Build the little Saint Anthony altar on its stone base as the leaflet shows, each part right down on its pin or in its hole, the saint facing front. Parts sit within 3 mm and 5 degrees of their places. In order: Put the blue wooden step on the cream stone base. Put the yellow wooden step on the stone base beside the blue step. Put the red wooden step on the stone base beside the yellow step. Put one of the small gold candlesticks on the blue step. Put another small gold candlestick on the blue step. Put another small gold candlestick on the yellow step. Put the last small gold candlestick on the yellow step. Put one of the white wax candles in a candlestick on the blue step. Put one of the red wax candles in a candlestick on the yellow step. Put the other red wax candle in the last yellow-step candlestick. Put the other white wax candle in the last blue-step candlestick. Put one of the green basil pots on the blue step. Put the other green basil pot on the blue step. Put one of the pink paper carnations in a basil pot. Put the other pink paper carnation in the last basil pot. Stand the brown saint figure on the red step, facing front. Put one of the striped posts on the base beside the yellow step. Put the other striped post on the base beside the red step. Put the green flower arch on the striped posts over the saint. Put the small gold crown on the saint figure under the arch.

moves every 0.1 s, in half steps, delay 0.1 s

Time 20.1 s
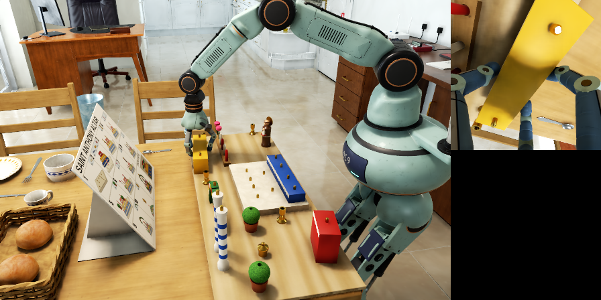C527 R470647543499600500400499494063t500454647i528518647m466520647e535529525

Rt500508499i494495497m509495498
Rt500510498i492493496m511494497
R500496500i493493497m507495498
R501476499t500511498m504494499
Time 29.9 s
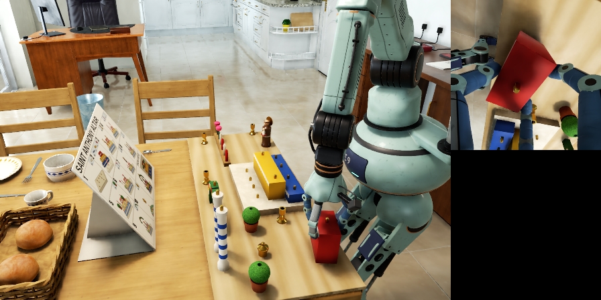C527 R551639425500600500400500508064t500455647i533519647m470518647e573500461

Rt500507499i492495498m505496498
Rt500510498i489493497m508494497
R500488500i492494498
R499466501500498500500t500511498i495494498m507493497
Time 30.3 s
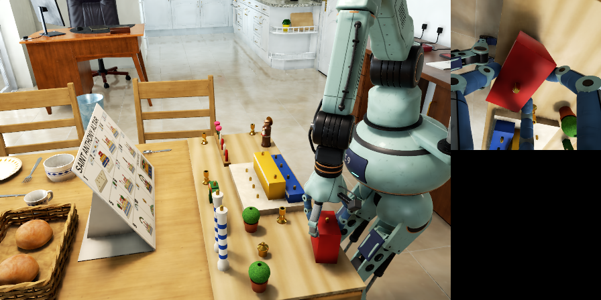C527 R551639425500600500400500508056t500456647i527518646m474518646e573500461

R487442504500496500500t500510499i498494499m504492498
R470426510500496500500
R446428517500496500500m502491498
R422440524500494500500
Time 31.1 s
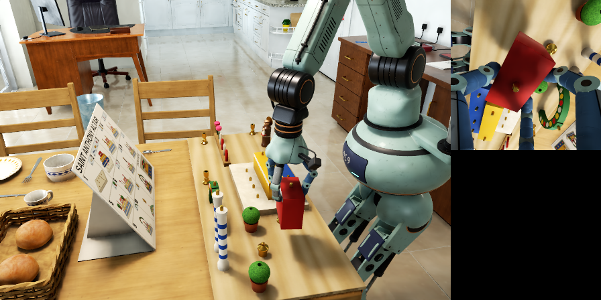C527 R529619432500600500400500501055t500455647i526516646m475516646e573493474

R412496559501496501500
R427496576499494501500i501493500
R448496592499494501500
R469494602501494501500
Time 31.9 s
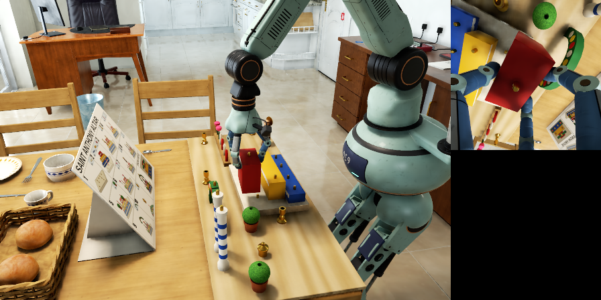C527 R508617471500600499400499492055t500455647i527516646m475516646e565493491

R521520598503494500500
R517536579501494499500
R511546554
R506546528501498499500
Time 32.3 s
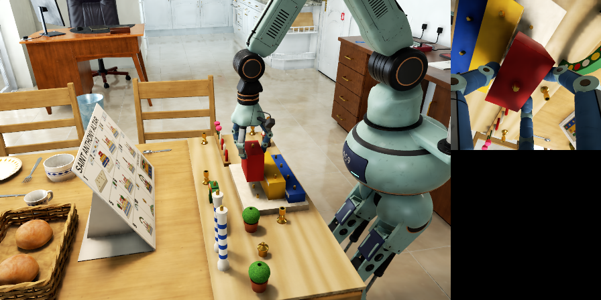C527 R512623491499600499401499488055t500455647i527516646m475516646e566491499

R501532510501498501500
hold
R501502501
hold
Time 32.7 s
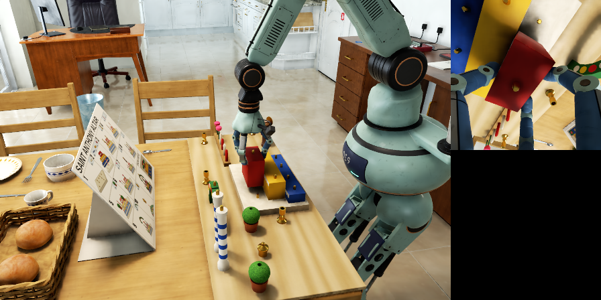C527 R512629493499600500401499487055t500455647i527516646m475516646e562494500

hold
R500506500499498499500
R499512501496498499500
R497514503
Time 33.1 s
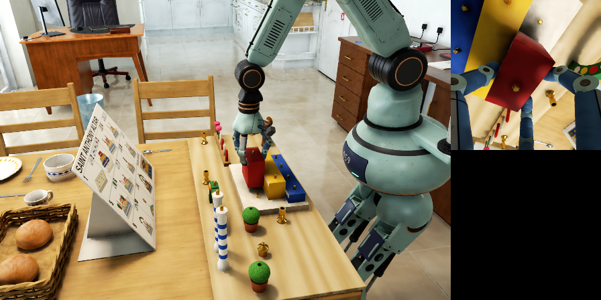C527 R512630493499600499401499486055t500455647i527516646m475516646e561494500

R499514501
R501514499
R501512499
hold
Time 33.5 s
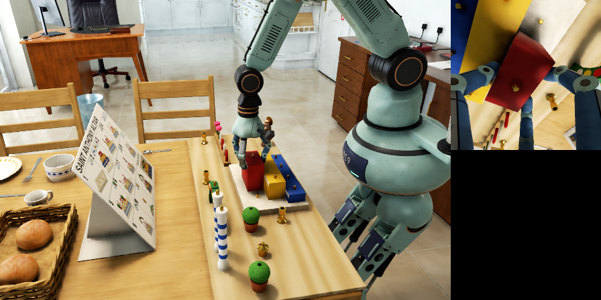C527 R512633493499600498401499486055t500455647i527516646m475516646e559496500

R500502500
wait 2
Rt500509498i500496499m502495499
Rt500503500i500498500m500498500
Rt500499500i501501500m499500500
Rt500497500i503501500m497501500
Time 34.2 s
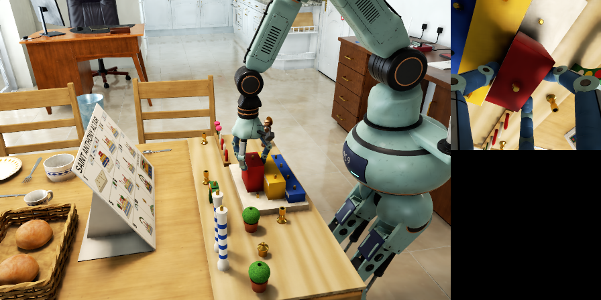C527 R512634493499600498401499486056t500454647i527516646m475517646e558497500

Rt500495500i505502500m495502500
Rt500490500i517508500m482509500
Rt500495500i516508500m481508500
Rt500501500i510505500m488505500
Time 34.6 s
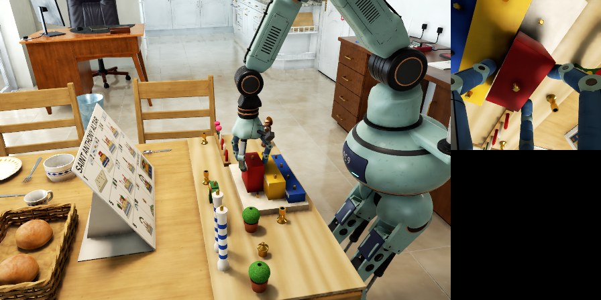C527 R512634493499600498401499486076t500446647i537521647m464522646e558497500

Rt500506500i503502500m497501500
hold
hold
Ri499500500
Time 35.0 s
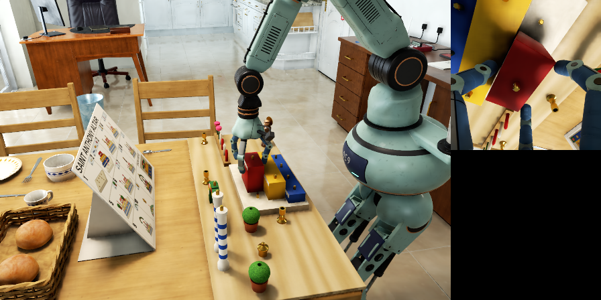C527 R512634493499600498401499486082t500451647i543525647m458524646e558497500

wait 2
R500496500
R500480500
R500462500500498500500
R500452500500494500500
R496448501500490500500
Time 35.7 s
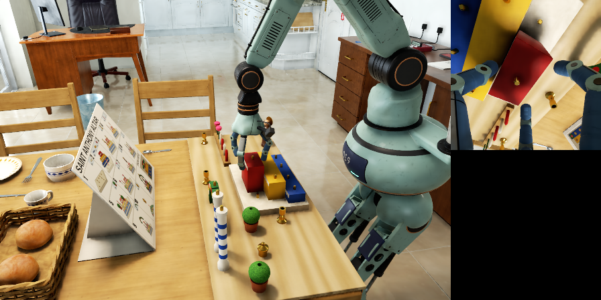C527 R512629493499600498401499485082t500451647i542525647m458524646e561494500

R482458507500484500500
R469476511500478500500
R456496516500472500500
R448510518501468501500
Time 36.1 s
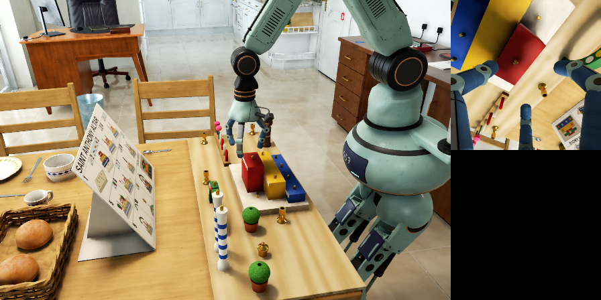C527 R509621495499600498404499474082t500451647i542525647m458524646e565491502

R445520518501466501500
R445524518501466501500
R448526518501466501500
R451526518501466501500
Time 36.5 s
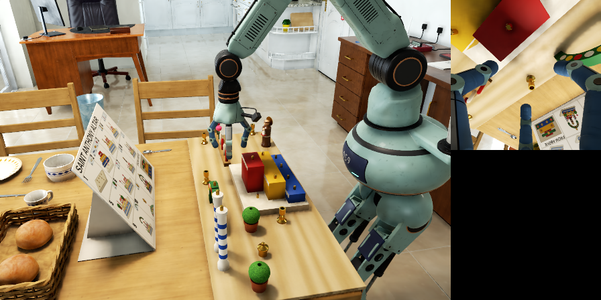C527 R497624499500600498413499450082t500451647i542525647m458524646e556498503

R451530518501466501500
R451532518503466503500
R455536517503466503500
R462540513501468501500
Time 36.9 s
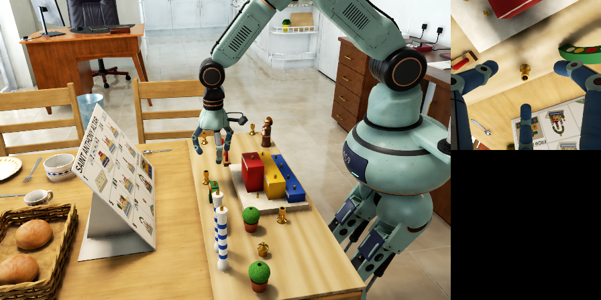C527 R488630503500600499427499432082t500451647i542525647m458524646e548506504

R475542509501472501500
R484540504501476501500
R493524501501486501500
hold
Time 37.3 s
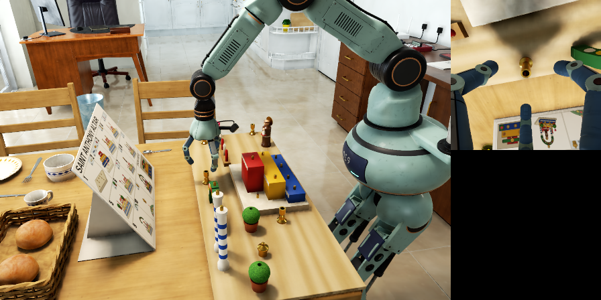C527 R480640505499600501446500416082t500451647i542525647m458524646e542515505

hold
R501500501500500500500
hold
R500504500t500506499i495497500m505497500
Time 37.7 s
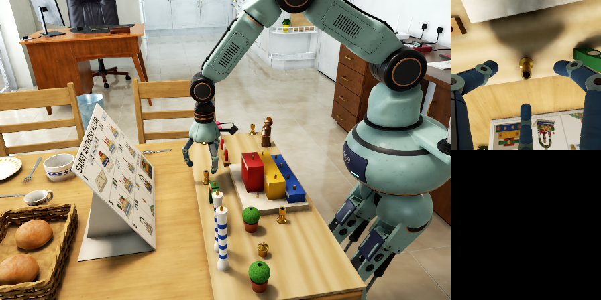C527 R480641505499600501448500415082t500451647i542525647m458524646e541515505

R499522499t500512499i490494500m510494500
R499540499t500512500i490494500m510494500
R499542499t500512500i490494500m510494500
R499532499t500512500i489494500m510494500
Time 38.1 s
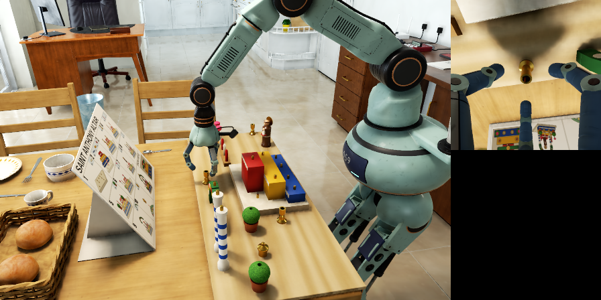C527 R480645505499600501448500415063t500461646i535520647m465520647e539518505

R500516500t500512500i489494500m510494500
Rt500505500i495497500m509495500
Rt500504500i495497500m504498500
Ri497498499m502499499
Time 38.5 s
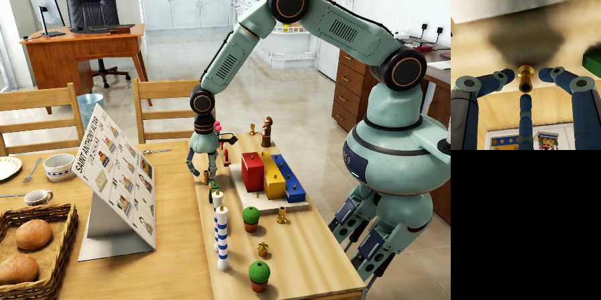C527 R480650505499600501448500415039t500474647i524514647m475514647e538521505

Rt500504500i496497500m504498500
Rt500505500i496497500
Rt500505500i496498500
Rt500505500i495497500m504498500
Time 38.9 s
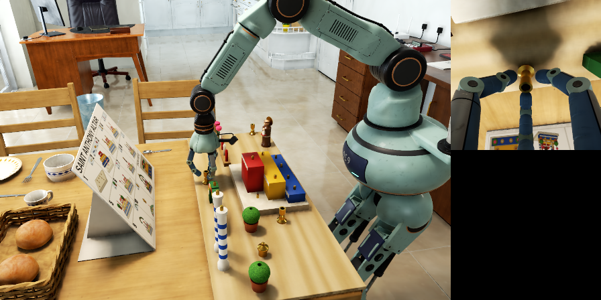C527 R480649505499600501448500415028t500479647i520511647m481511647e538521505

Rt500505500i495497500m504497500
Rt500505500i496497500m504497500
Rt500505500i495497500m504497500
Rt500501500i495497500m505498500
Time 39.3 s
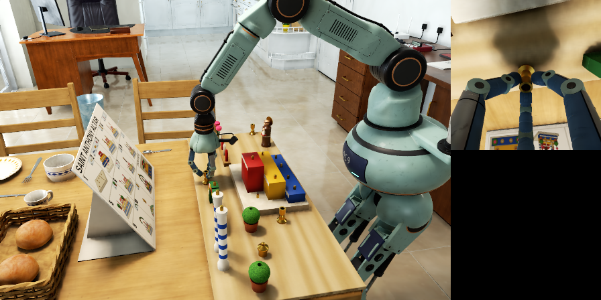C527 R480649505499600501448500415017t500485647i514508647m485508647e538521505

Rt500502499i497499499m502499499
Rt500505497i494496496m506497496
Rt500509496i490494494m510495494
Rt500509495i489493493m511494493
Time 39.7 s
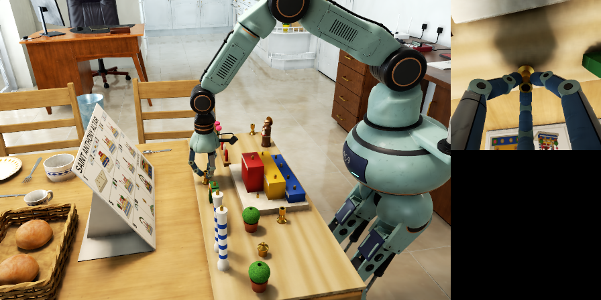C527 R480649505499600501448500415014t500486647i513508647m486508647e538521505

R500496500499498501500t500509496m510494495
R503480503499494501500
R508462506500488500500i490494494
R527446516500478500500m511494494
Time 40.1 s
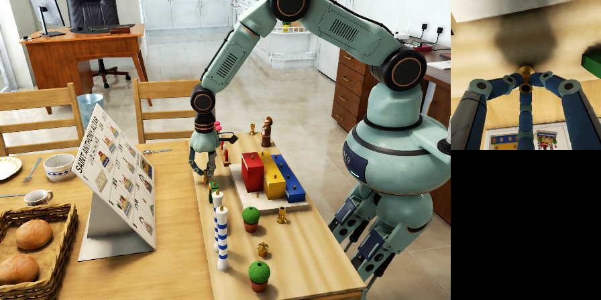C527 R480649505499600500449499414012t500487646i512507646m487508646e539520505

R544440527500472500500
R558444535501468499500
R567452538501466499500
R571456540501464499500
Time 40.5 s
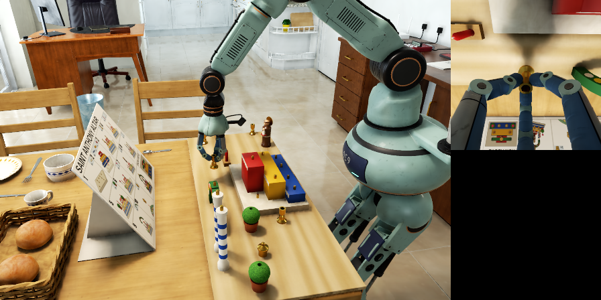C527 R488636511498600500467500405012t500487646i512507646m487507646e547508508

R572458535501466499500
R575458527500466497500
R578456515500466497500
R579456503500466500500
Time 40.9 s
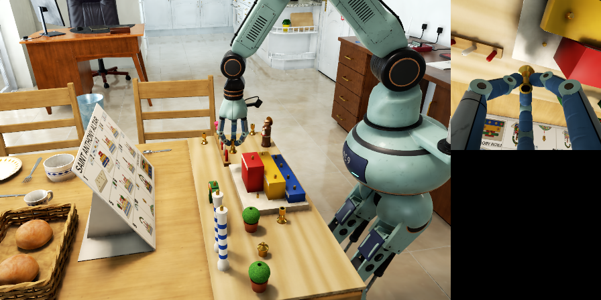C527 R504626518498600500493500400012t500487646i512507646m487507646e559495511

R579456491500466500500
R578456479501466499500
R574460469501466499500
R571472463500468497500
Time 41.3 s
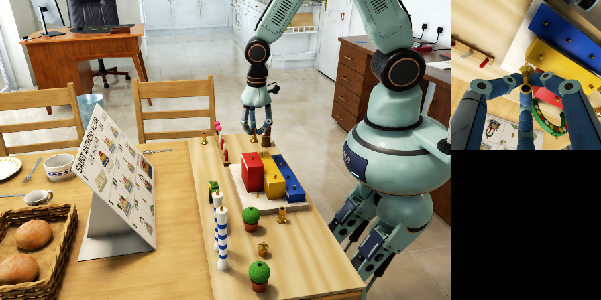C527 R521617516498600500519501402012t500487646i512507646m487507646e575484509

R566490465500470497500i491493495m510493495
R555514470500470497500
R544538476500472497500
R528560483500472500500
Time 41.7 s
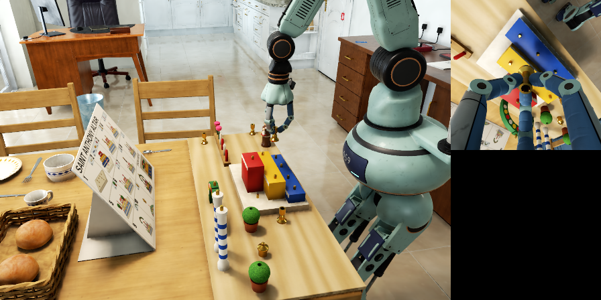C527 R536615509499600500542501409012t500487646i512507646m487507646e585480506

R518572490500472500500
R510564496500476500500
R503544497500484500500
R501522499500492500500
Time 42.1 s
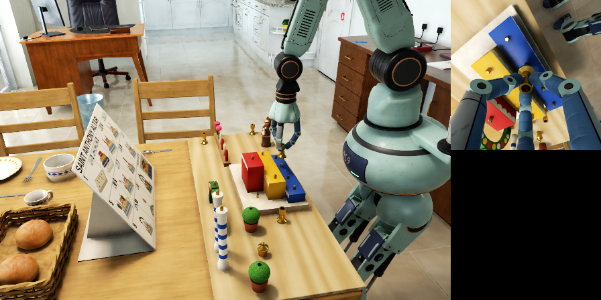C527 R540628506499600500559501420012t500487646i512507646m487507646e574485505

Rt500507496i493494495m509494495
Rt500506497i494495497m507495496
hold
R500500500i494496497
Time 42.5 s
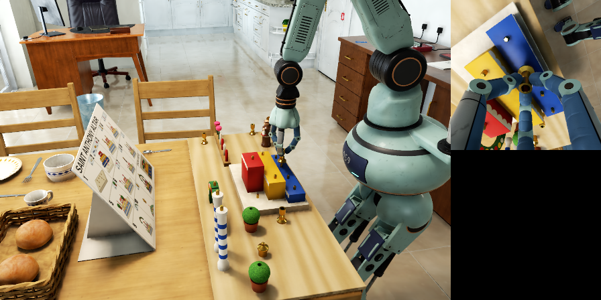C527 R541631506499600500562501422013t500486646i512507646m487507646e571487505

R500508500500500503500
R500516500
R500518500501500501500
R499516499
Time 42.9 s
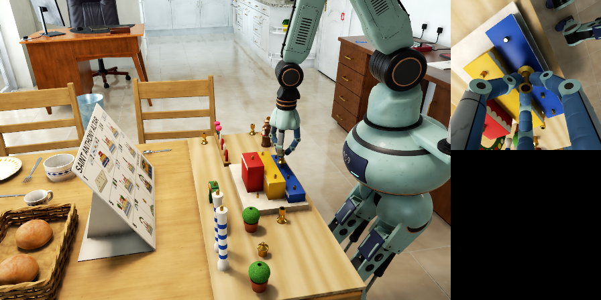C527 R541632506498600500562502422013t500486646i513507647m487507646e570488505

R500514500
R500512500
R500508500
hold
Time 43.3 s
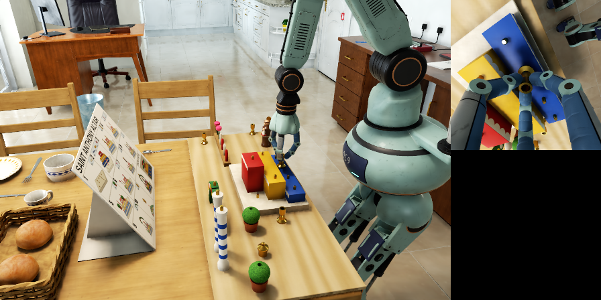C527 R541636506498600501562502422013t500486646i513507647m487507646e566490505

hold
Rt500505498i495497497m505496497
Rt500502499i498499499m502499499
Rt500499500i501500500m499501500
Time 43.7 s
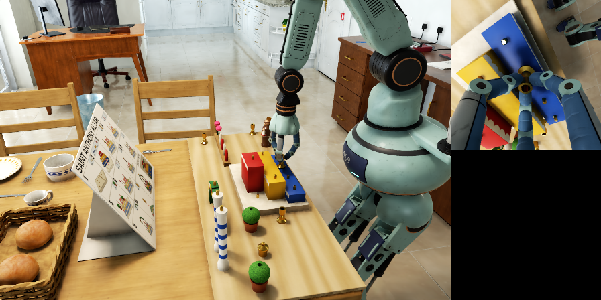C527 R540637506497600501562502422013t500486646i513507646m486507646e566490505

Rt500497500i503501500m497502500
Rt500495500i505502500m496502500
Rt500491500i507504500m493504500
Rt500494500m496503500
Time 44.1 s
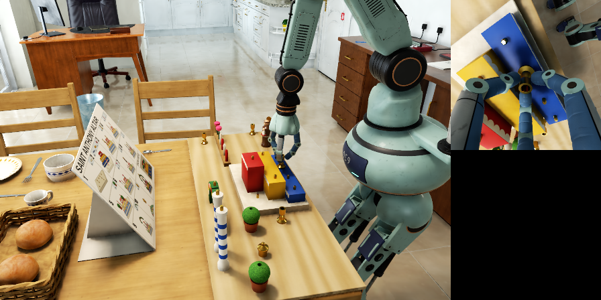C527 R540637506497600501562502422021t500482647i516509646m483509646e566490505

hold
Ri501501500
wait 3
R500496500
R500478500
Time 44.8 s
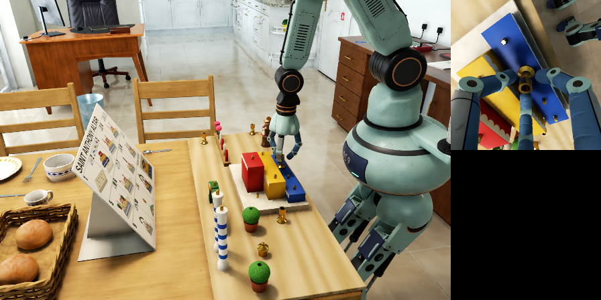C527 R540637506497600501562502422031t500477647i520511647m480512646e566490505

R500460497500498500500
R499456487500494500500
R497460472500488500500
R493470445499484499500
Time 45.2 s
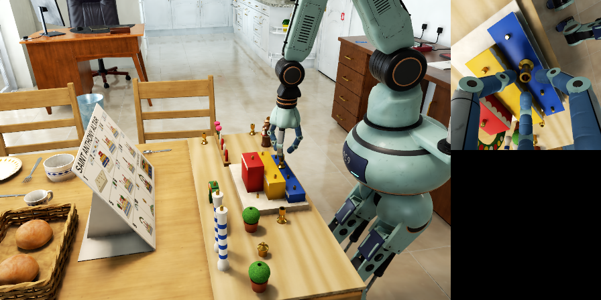C527 R540631505497600501563503422031t500477647i520511647m480512646e573485504

R490482422500480497500
R487496411501478499500
R486504404500476500500
R487508405499476499500
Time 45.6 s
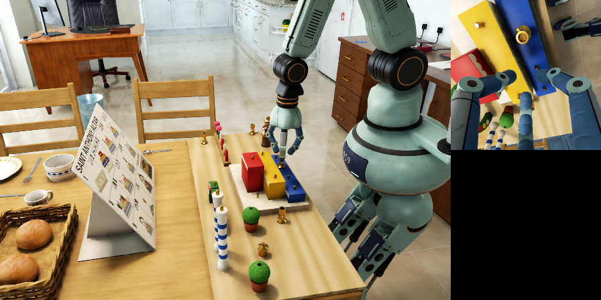C527 R538625489498600502574503433031t500477647i520511647m480512646e576484498

R489510404499476499500
R489516404499476499500
R487526408499476499500
R489538424497478500500
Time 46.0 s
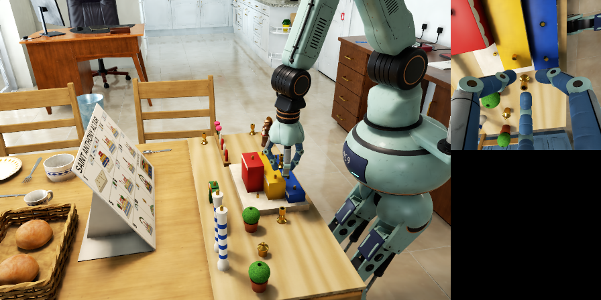C527 R535628468499600502585502448031t500477647i520511647m480512646e572488488

R491548441497480500500
R494550463499484499500
R497542483499488499500
R499524496
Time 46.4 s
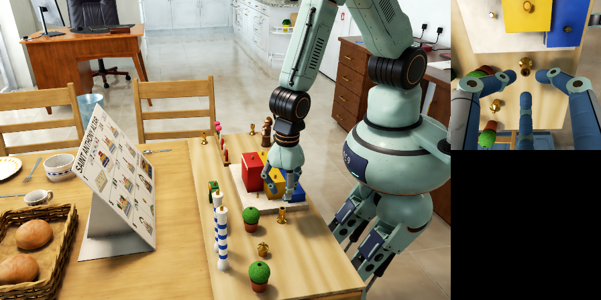C527 R533637455499600501592501461031t500477647i520511647m480512646e565497478

R500508500
hold
hold
R501522499
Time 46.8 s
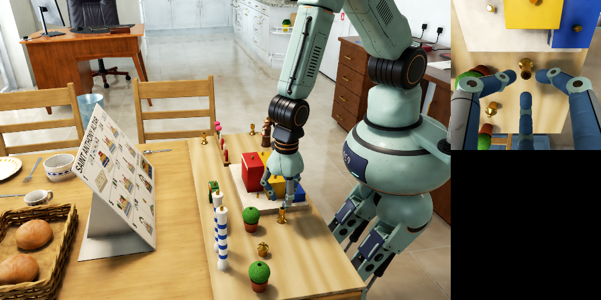C527 R533640454500600500593501464031t500477647i520511647m480512646e563499477

R503544497497500500500
R503544497
R500530500500500500500
R500516500
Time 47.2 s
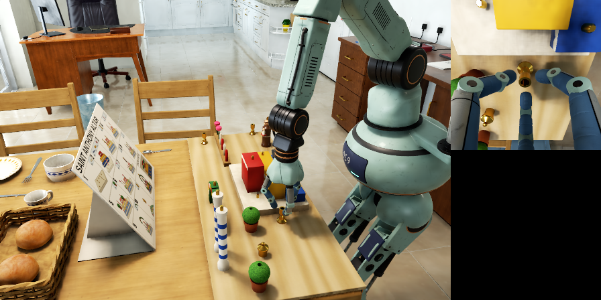C527 R533647453500600499593500464031t500477647i520511647m480512646e559504474

R500506500
hold
hold
Rt500505500i496498500m504498500
hold
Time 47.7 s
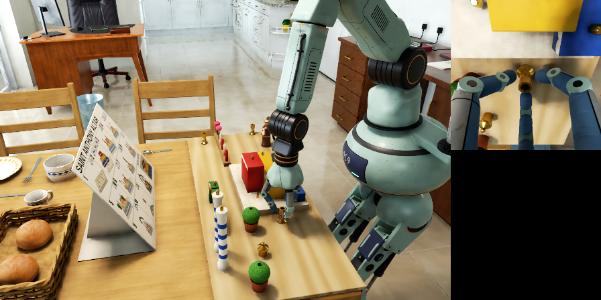C527 R533649454500600499593500464030t500477647i520511647m480512646e558505473

Rt500505500i496498500m504498500
Rt500505500i496498500m504497500
Rt500505500i496498500m504497500
Rt500505500i496498500m504497500
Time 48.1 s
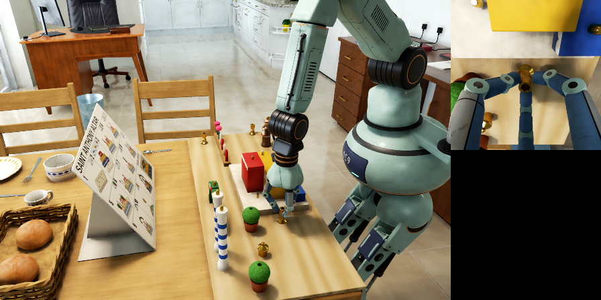C527 R533649454500600499593500464020t500483647i516509647m484509647e558505473

Rt500501500i495497500m505498500
Rt500502499i498499499m502499499
Rt500505497i494497496m506497496
Rt500509496i490495494m510494494
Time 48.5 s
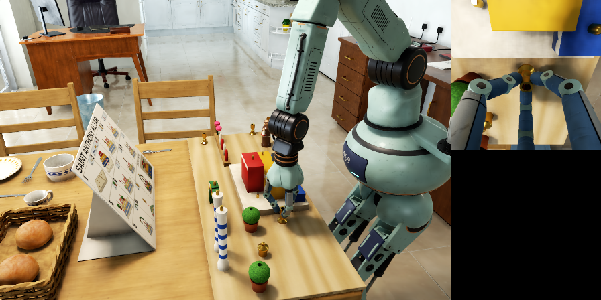C527 R533649454500600499593500464015t500486647i514508647m487508647e558505473

R500488500500502500500t500509496i489494494m511494494
R501466501500506500500
R503438508500512500500
R506416523500520500500
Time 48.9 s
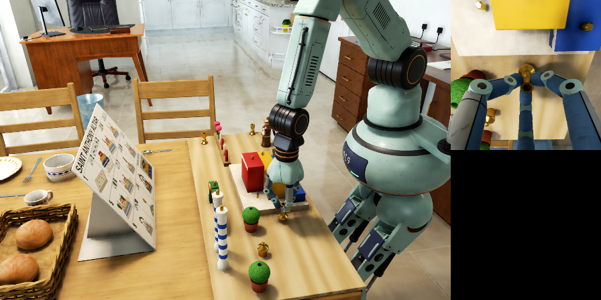C527 R534644454500600500592500461012t500487646i513508646m488507646e560503475

R510408541500526500500
R517414559501526499500
R521428575501526499500
R523444588501526499500
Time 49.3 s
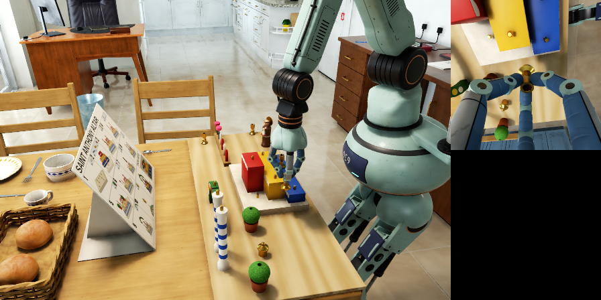C527 R536625464499600499583500444012t500487646i513508646m488507646e573489486

R524464589501526499500
R523486585500522500500
R518514569500520500500
R513542549501518499500
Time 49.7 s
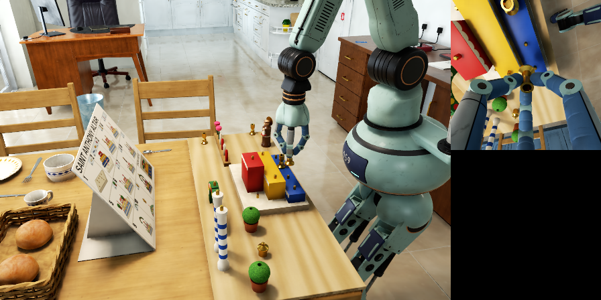C527 R542619483499600499572500430012t500487646i513508646m488507646e583481497

R507556530501516499500
R503552514503514500500
R501536504503510500500
hold
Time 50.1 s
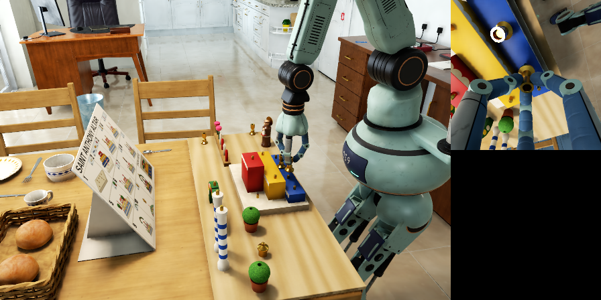C527 R543630488500600500563500422012t500487646i513508646m488507646e574485497

R500502500
hold
hold
R497508500
R494516500
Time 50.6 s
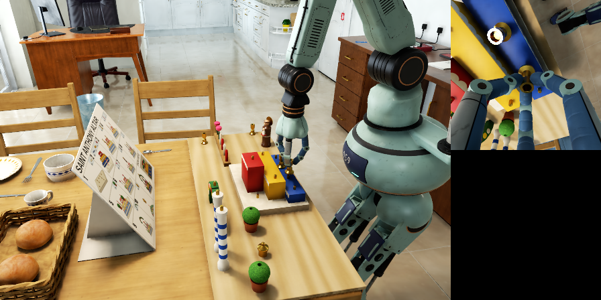C527 R543631488500600500562500422012t500487646i513508646m488507646e572487497

R497518500
R499516499
R500514500
R500514500i489493494
